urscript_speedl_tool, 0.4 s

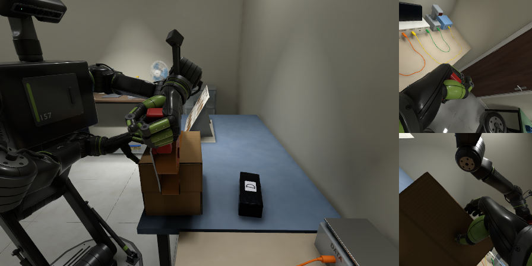R -169 326 637, 78 62 0, 60 -76 25, 66, tips 15 6 125, 21 87 125, 4 87 125, -13 88 122, -27 90 109. L -128 136 334, -80 30 -51, -60 -34 72, 0, tips 36 -62 105, 20 -36 72, 5 -34 73, -9 -30 70, -21 -28 69. Base. Camera 498, 0 37 93, 100 0 0

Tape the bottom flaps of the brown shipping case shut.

speedl(in_tool([-0.002, -0.001, 0.000, 0.00, 0.00, 0.00]), a=5) # right
rq_move(119) # right
set_thumb([0.000, 0.000, 0.000]) # right
set_index([0.000, 0.000, 0.000]) # right
set_middle([0.000, 0.000, 0.000]) # right
set_ring([0.000, 0.000, 0.000]) # right
set_little([0.000, 0.000, 0.000]) # right
speedl(in_tool([0.017, -0.023, 0.017, 0.01, 0.01, 0.02]), a=5) # left
rq_move(255) # left
set_thumb([0.000, -0.002, -0.003]) # left
set_index([0.000, 0.000, 0.000]) # left
set_middle([0.000, 0.000, 0.000]) # left
set_ring([0.000, 0.000, 0.000]) # left
set_little([0.000, 0.000, 0.000]) # left
set_base([0.000, 0.000, 0.000])
